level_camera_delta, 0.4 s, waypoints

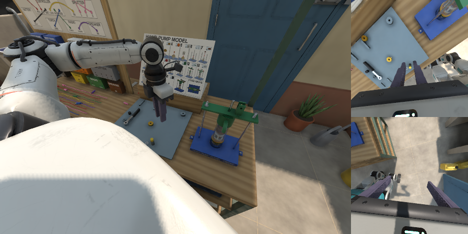R 459 184 -159, 0 100 0, 71 0 -70, 128. L -63 376 373, 0 100 0, 61 0 -79, 26. Base. Head 45 46. Camera 551, 0 71 70, 100 0 0

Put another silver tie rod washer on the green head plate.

R500500500500500500500 L418618472500550500500 B500500500
